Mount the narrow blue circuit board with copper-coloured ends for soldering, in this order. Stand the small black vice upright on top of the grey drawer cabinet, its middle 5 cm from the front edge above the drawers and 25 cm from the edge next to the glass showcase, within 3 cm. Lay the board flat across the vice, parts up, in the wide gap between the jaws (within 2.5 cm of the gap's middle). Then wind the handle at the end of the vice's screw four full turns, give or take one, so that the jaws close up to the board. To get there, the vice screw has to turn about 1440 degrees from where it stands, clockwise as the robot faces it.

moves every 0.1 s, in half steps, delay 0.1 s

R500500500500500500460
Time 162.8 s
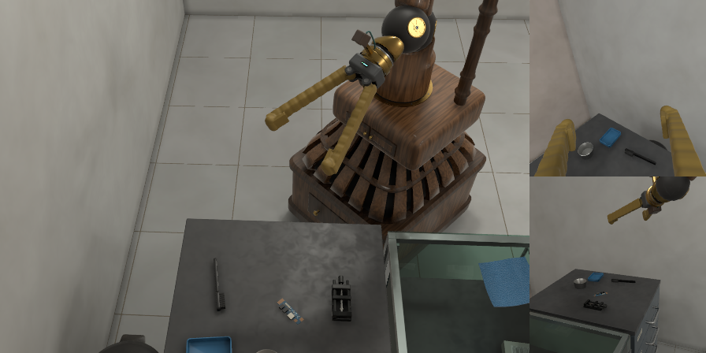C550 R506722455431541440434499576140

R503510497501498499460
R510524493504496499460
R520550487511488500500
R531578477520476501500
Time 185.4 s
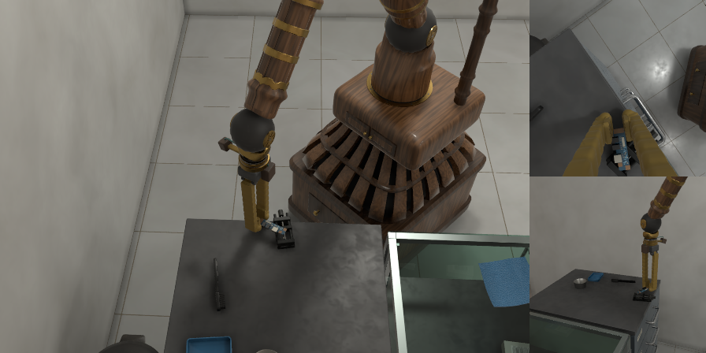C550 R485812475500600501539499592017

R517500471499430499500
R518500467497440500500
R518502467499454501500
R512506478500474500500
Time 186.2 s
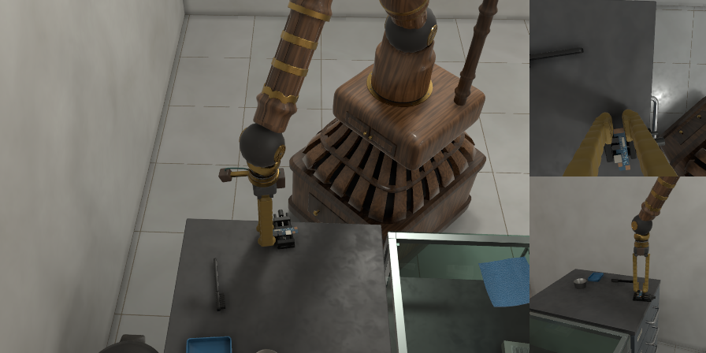C550 R490814466500600500490500599017

R501508501
R501514501
R500514500
R500510500
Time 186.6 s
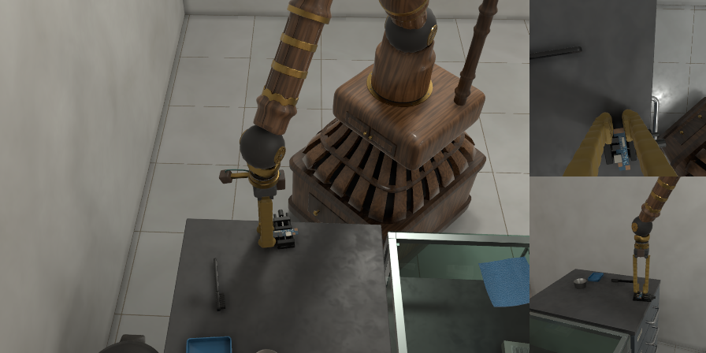C550 R490816467500600500490500599017

hold
hold
hold
R500500500500500500510
R500500500500500500507
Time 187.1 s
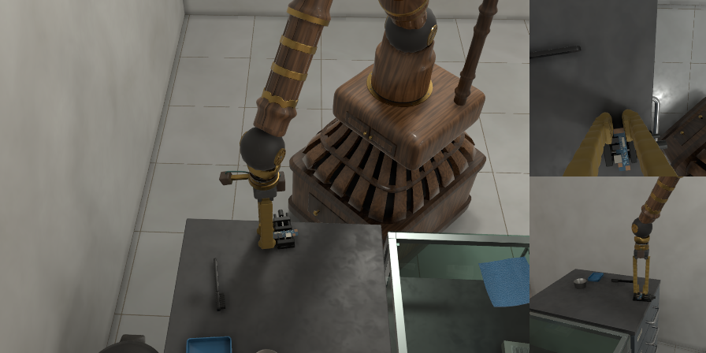C550 R490817467500600500490500599017

hold
hold
hold
hold
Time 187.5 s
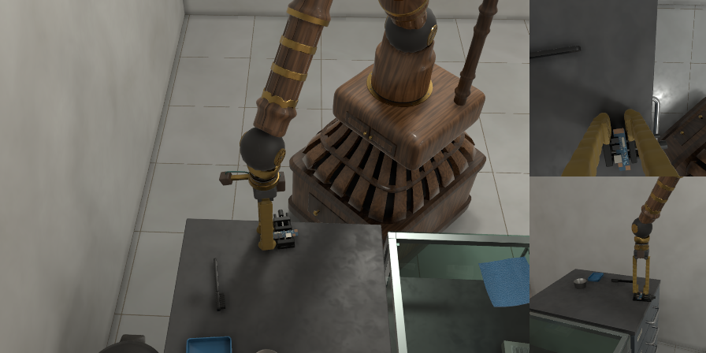C550 R490817467500600500490500599025

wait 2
R490486501
R479474501498498504500
R473468512491484517500
R472472523483468529500
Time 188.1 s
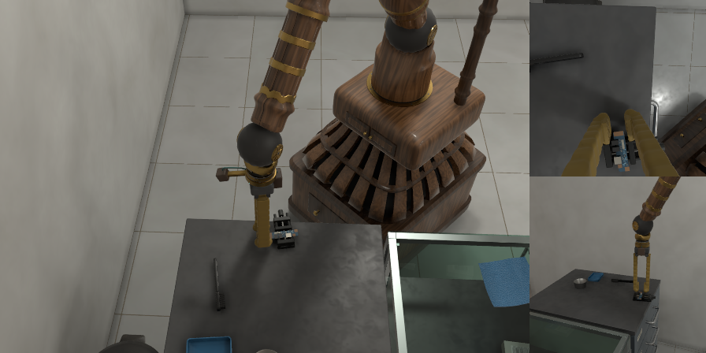C550 R486813468495600497485502599025

R479482530475458537500
R489494529467458538500
R499498528461474528500
R502500528457490518500
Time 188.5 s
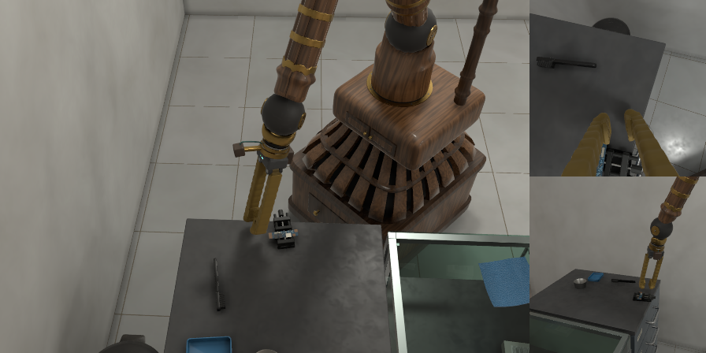C550 R483811474475592470458517589025

R496502531457488518500
R499502528461476520500
R499502528464468520500
R502500526464462517500
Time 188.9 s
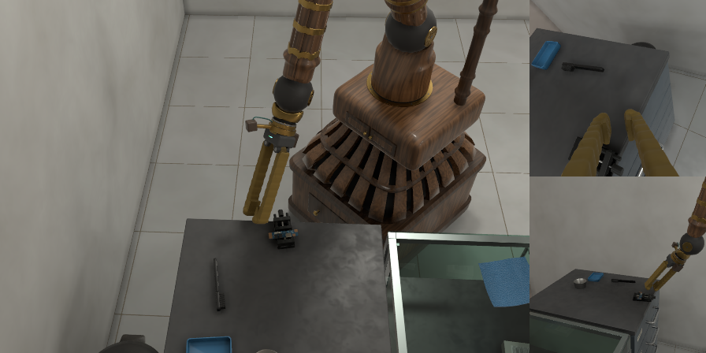C550 R483811480470575441441534573025

R503502524461462514500
R506502521460466510500
R506504521459470506500
R509504519459474500500
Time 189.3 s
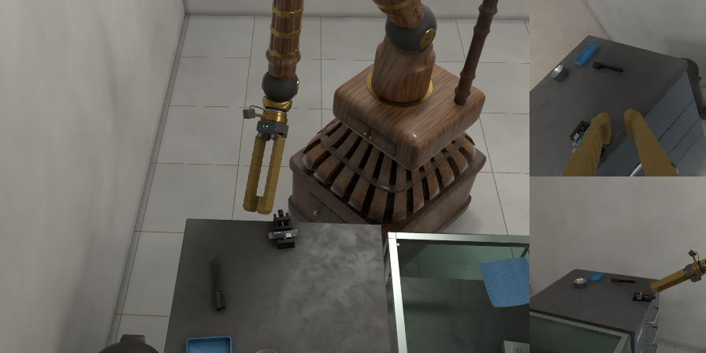C550 R485812486483553417422545544025

R509504516459478494500
R509504513459480494500
R511506512461482493500
R517508509461482490500
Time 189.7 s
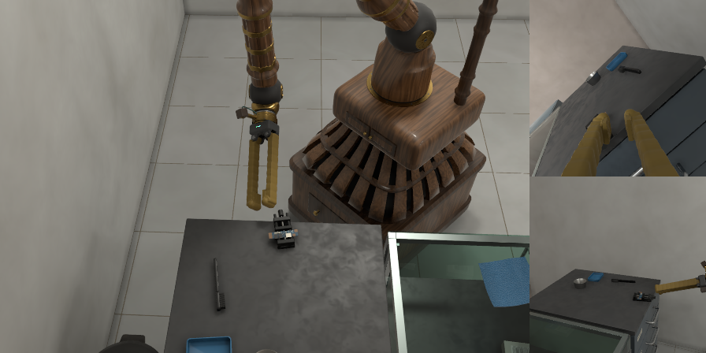C550 R488812489498527404420557518025

R519510509461482490500
R525512509464484490500
R534516507475490491500
R541520503486494491500
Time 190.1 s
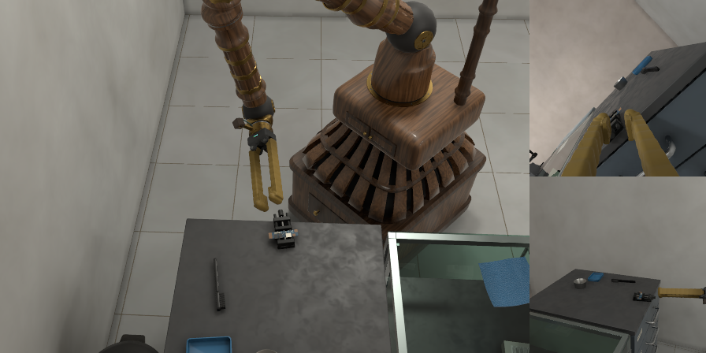C550 R494814491509503400424564495025

R531516501493496496500
R518510499
hold
hold
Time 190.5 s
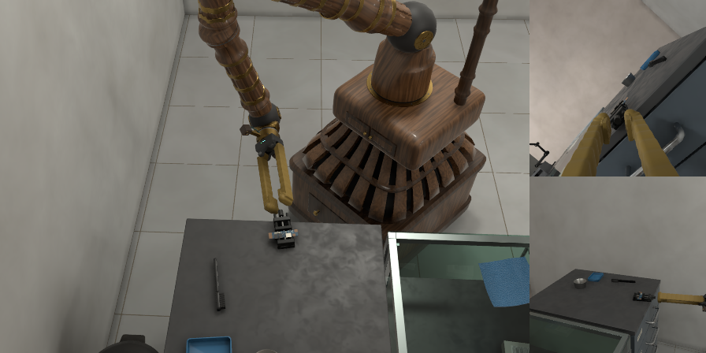C550 R499816491510500401425566492025

R499500499501500501494
R500500494
R502500490
R502500485
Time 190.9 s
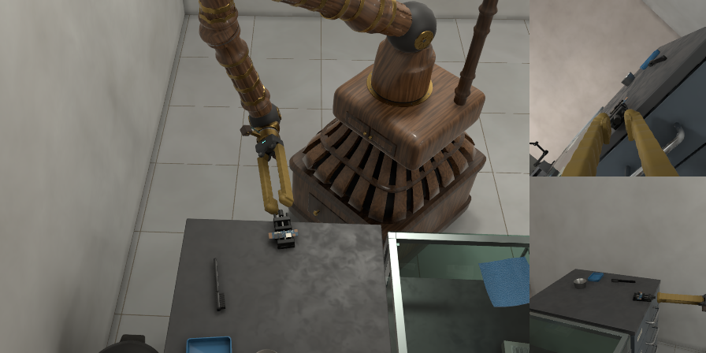C550 R499817490511500401425565492020

R502498482500500503500
R502498485
R502500490
hold
